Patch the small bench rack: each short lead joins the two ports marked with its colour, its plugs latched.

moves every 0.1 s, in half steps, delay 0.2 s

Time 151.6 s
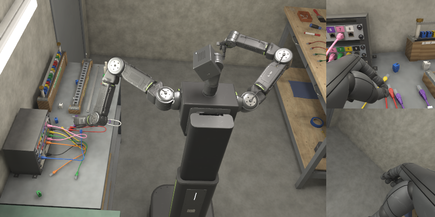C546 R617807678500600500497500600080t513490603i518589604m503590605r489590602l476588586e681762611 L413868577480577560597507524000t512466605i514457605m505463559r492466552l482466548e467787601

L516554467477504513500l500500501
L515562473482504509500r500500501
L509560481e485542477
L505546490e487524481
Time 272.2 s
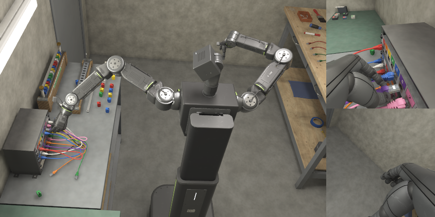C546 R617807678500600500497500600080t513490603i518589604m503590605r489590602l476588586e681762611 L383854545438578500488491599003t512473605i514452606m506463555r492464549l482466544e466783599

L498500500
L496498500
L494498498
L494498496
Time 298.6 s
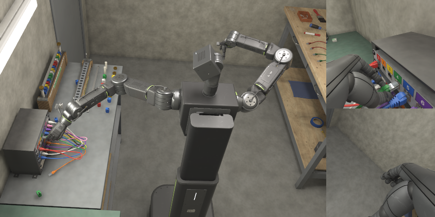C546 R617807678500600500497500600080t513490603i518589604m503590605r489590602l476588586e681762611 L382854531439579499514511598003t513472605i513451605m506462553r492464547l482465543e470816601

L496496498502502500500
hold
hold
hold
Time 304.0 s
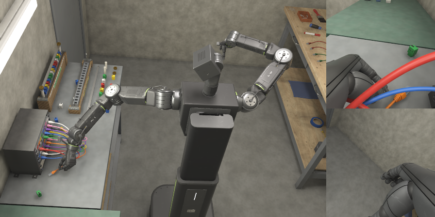C546 R617808678500600500497500600080t513490603i518589604m503590605r489590602l476588586e681762611 L399886506436575482455483588000t512466604i514456606m506463559r492466553l482467548e464823587

hold
hold
hold
hold
L500498498
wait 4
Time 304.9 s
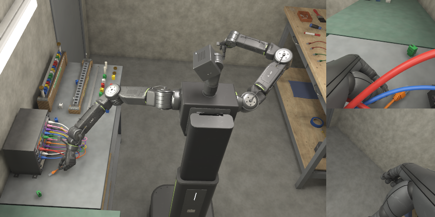C546 R617807678500600500497500600080t513490603i518589604m503590605r489590602l476588586e681762611 L399886507436575482455482588000t512466604i514456606m506463559r492466553l482467548e464823587

hold
Le512524503
Le528556501
Le544584496
Le551596485
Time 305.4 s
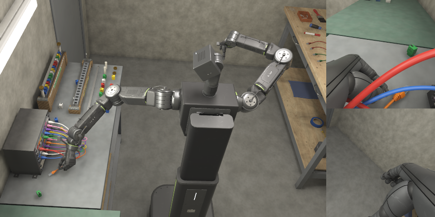C546 R617807678500600500497500600080t513490603i518589604m503590605r489590602l476588586e681762611 L399886507436575482455482588000t512466604i514456606m506463559r492466553l482467548e464824587

Le553598471
Le554596459
Le553588449
hold
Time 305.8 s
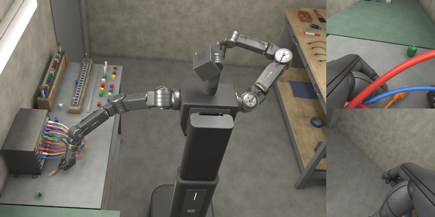C546 R617807678500600500497500600080t513490603i518589604m503590605r489590602l476588586e681762611 L399885507436575482455483587000t512466604i514456606m506463559r492466553l482467548e471838585

hold
Le511514489
L502500500
hold
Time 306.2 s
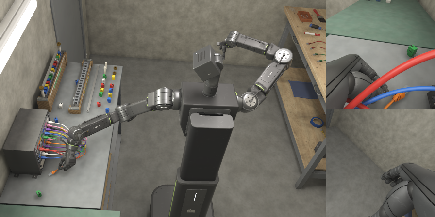C546 R617807678500600500497500600080t513490603i518589604m503590605r489590602l476588586e681762611 L399885507436575482455482588000t512466604i514456606m506463559r492466553l482467548e478848579

hold
hold
L490504493t501496499i501504499m500500499
L479510487500502502500i501505499r500500499
L471514484502504502500m500500499l500499499
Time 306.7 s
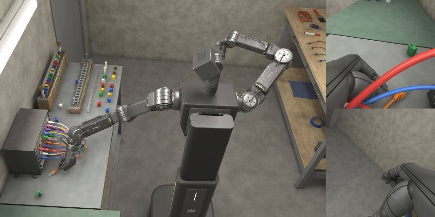C546 R617807678500600500497500600080t513490603i518589604m503590605r489590602l476588586e681762611 L399886507436575482455482588000t512466604i514456606m506463559r492466553l482467548e478849578

L473514483
L481508487t500499499i500500499l501500500
Lt500506500i499493500m500500502r500500502l501501502
Lt500510500i498488500m500500504
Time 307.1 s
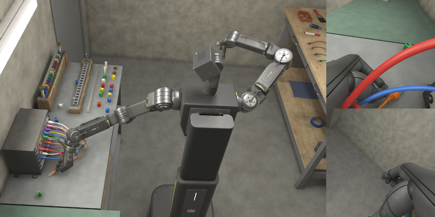C546 R617807678500600500497500600080t513490603i518589604m503590605r489590602l476588586e681762611 L395887505436575483456482588000t513466605i514457605m506463558r492466552l482467547e476849574

Li498488500l500501502
Li499492500r500500502
Lt500503500l500500501
hold
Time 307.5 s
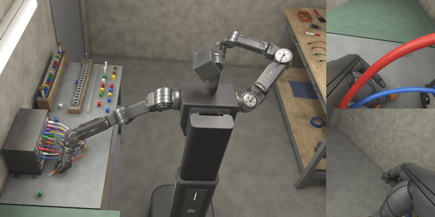C546 R617807678500600500497500600080t513490603i518589604m503590605r489590602l476588586e681762611 L393888504435575484457481588006t512474605i513448605m506463562r492466554l482467549e475848573

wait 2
L500500498
L494508498
L488516497
L486520495
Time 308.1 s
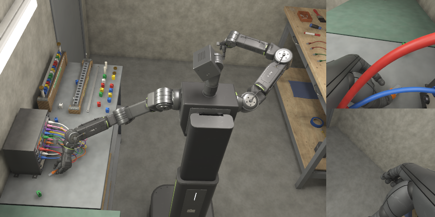C546 R617807678500600500497500600080t513490603i518589604m503590605r489590602l476588586e681762611 L393888504435575484457481588010t512477605i513445606m506463562r492466555l482467550e475848573

L486520495
L490514495
hold
hold
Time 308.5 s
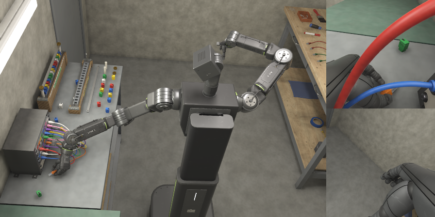C546 R617807678500600500497500600080t513490603i518589604m503590605r489590602l476588586e681762611 L391891504435575484457481588010t512477605i513445606m506463562r492466555l482467550e474848570

Lt500496500i500504500
Lt500494500i500506500
Lt500494500i501506500
Lt500498500
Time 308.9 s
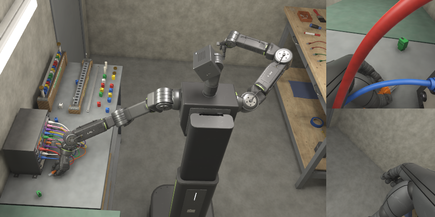C546 R617807678500600500497500600080t513490603i518589604m503590605r489590602l476588586e681762611 L390892504435575484457481588008t512475605i513447606m506463562r492466555l482467550e474848569

Lt500493498i501507498m500501499r500500499
Lt501492498i501507498m500500497r500500498l500499498
Li501507498l500500498
L508496496500502500500m500500497r500500498
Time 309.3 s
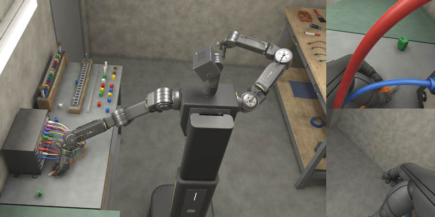C546 R617807678500600500497500600080t513490603i518589604m503590605r489590602l476588586e681762611 L390892504435575484457481588004t512473605i513450606m506463562r492466555l482467550e474848569

L513494489r500500498l500499498
L525492481500504500500
L536492470498506500500
L544496466498508500500
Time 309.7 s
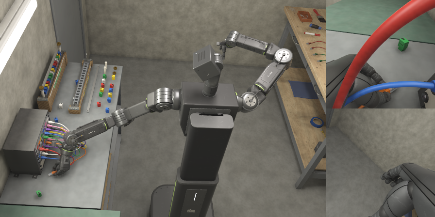C546 R617807678500600500497500600080t513490603i518589604m503590605r489590602l476588586e681762611 L391892503435575485458481589004t512473605i513450606m506463559r492466552l482467547e474848569

L548500463500510500500
L540502470500508500500
L529506476498506498500
L515504489486502495500
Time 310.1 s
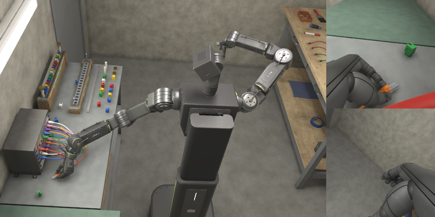C546 R617807678500600500497500600080t513490603i518589604m503590605r489590602l476588586e681762611 L398891498435575488462481590004t512473605i513450606m506463558r492466552l482466546e477851570

L506504498473500489500
L500500506461500486500
L498498508457500484500
L498500508455500482500
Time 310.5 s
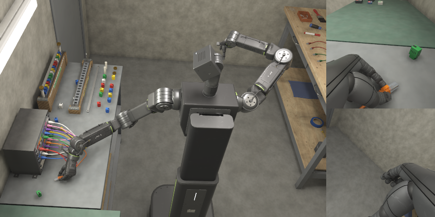C546 R617807678500600500497500600080t513490603i518589604m503590605r489590602l476588586e681762611 L400892496437576482463490592004t512473605i513450606m506463558r492466552l482466546e480853570

L498500506459500484500
L498500504480500493500
L500502500504500504500
L502502498523500511500
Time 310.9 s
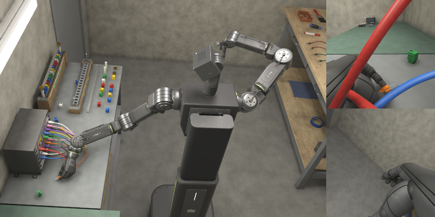C546 R617807678500600500497500600080t513490603i518589604m503590605r489590602l476588586e681762611 L400892497444575465463516592004t512473605i513450606m506463558r492466552l482466546e482856569

L502504496531500512500
L502502496524502509500
hold
hold
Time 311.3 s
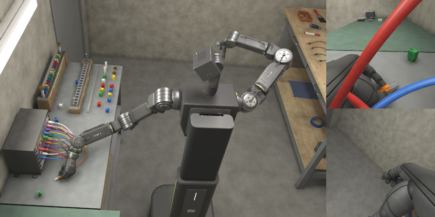C546 R617807678500600500497500600080t513490603i518589604m503590605r489590602l476588586e681762611 L400893497441575471462507592003t513473605i513450606m506463558r492466552l482466546e482855569

L500500498502500502500
hold
hold
Lt500492497i501509497m500500499r500499499
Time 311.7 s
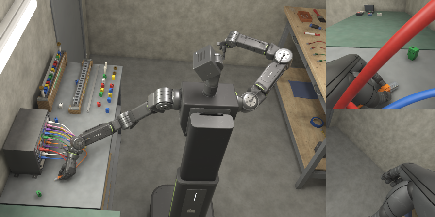C546 R617807678500600500497500600080t513490603i518589604m503590605r489590602l476588586e681762611 L400893497440576476463500593003t513472605i513450606m506463558r492466552l482466546e481854570

L500498498t501485495i502515494
L500486498t503478491i504522490m500500498r500499498l500500499
L500472500500504498500t503476490i504523489m500500497r500500498l500500498
L496454500500510498500i504522490
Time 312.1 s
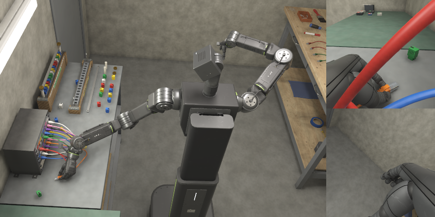C546 R617807678500600500497500600080t513490603i518589604m503590605r489590602l476588586e681762611 L400893497439576476463500593002t512472605i513451605m506463558r492465551l482466546e481854570

L494442500500518498500m500500498r499500498l500499498
L490428499498528498500m500500498
L486416499498538498500
L482404499498544498500t506477491m500499498r500499499l500500499
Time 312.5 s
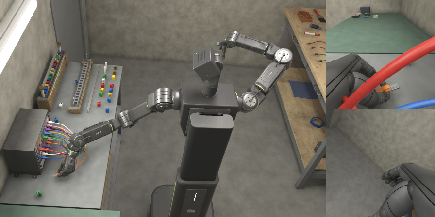C546 R617807678500600500497500600080t513490603i518589604m503590605r489590602l476588586e681762611 L399886498439576480469500595001t511471604i514451605m506463555r492465548l482465544e481853572

L480398501498548498500
L480392501498550498500
L478392503496550498500
L476392509496550498500
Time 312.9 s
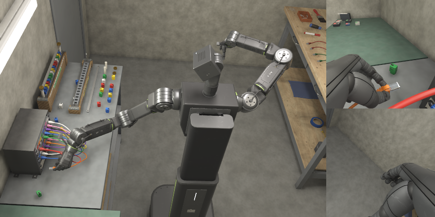C546 R617807678500600500497500600080t513490603i518589604m503590605r489590602l476588586e681762611 L396871498437577493492502600002t511471604i514451606m506462553r491464547l481465543e480853572

L475398519496548498500
L472412544498542498500
L470432568498534498500
L468466582500524498500
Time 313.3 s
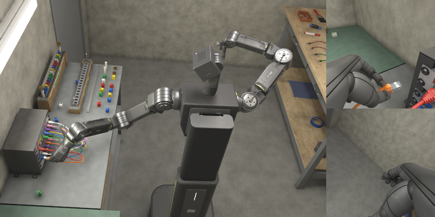C546 R617807678500600500497500600080t513490603i518589604m503590605r489590602l476588586e681762611 L392855501438578509518504598001t512471604i514451605m506462553r491464547l481465543e477851567

L472500584
L480524567502508498500
L486532547
L493526524t505481492i503519492r500499499
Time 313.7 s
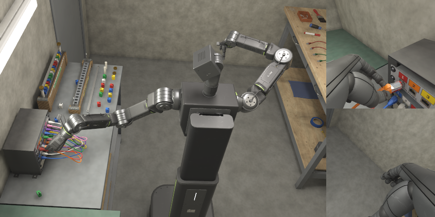C546 R617808678500600500497500600080t513490603i518589604m503590605r489590602l476588586e681762611 L387850514441579516530504595001t512471604i514451605m506462553r491464547l481465543e475849568

L499516510500502500500t504487496i501513496
Lt504489497i502510497
L502500500
Li502511496
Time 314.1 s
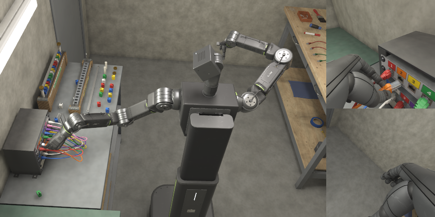C546 R617807678500600500497500600080t513490603i518589604m503590605r489590602l476588586e681762611 L385854518441579517532503595002t514471605i513451606m506462552r491464547l481465543e477850571

Lt501489497
hold
L502498498500498500500
L502500500494490502500t500491497i501509497
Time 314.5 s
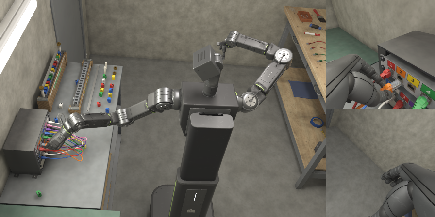C546 R617807678500600500497500600080t513490603i518589604m503590605r489590602l476588586e681762611 L385854519441579517532504595002t515471605i513451606m506462552r492464547l481465543e477850571

L502500502486480503500m500500501r500500501
L504500504480472503500t500492497i501508497r500501501l501500501
L502500504480470503500m500500502e513506517
L500498502484478503500t501493498i501507498r500501501
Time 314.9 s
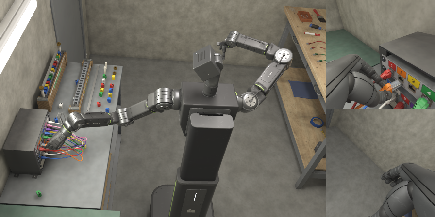C546 R617807678500600500497500600080t513490603i518589604m503590605r489590602l476588586e681762611 L385854519440579510526507596003t514472605i513451606m506462553r492464547l481465543e477851572

L496498500r500500501l500500501
L496498498r500500501
Lt500493498m499501501r500500501l500501501
hold
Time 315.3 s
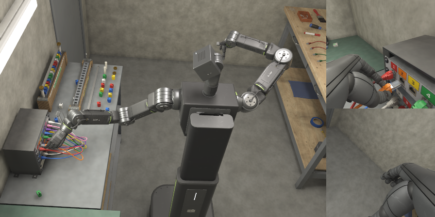C546 R617808678500600500497500600080t513490603i518589604m503590605r489590602l476588586e681762611 L385855519439579497515516598003t514472605i513450606m506462554r492465548l482465544e479851574

L502498498
Lm500500501
hold
Lt501494498r500500501
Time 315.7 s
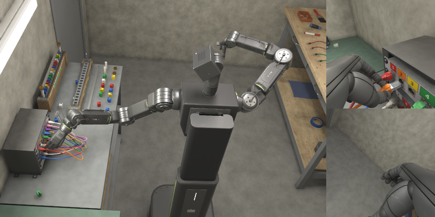C546 R617807678500600500497500600080t513490603i518589604m503590605r489590602l476588586e681762611 L384854519439579496515516598002t513472605i513450606m505463555r492465549l482466545e479851574

L500498498504494502500
L498498498506490502500
L496498500506490502500
L496498498
L494498498
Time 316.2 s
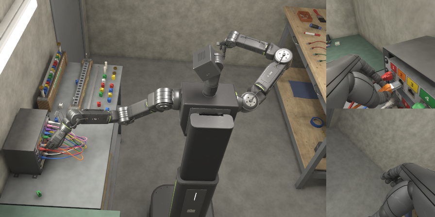C546 R617807678500600500497500600080t513490603i518589604m503590605r489590602l476588586e681762611 L384854519438579496511514598003t513472604i513450606m505463556r492465550l482466545e478850575

L494498498502500500500
L492496498
L492496498502502500500
L492494496
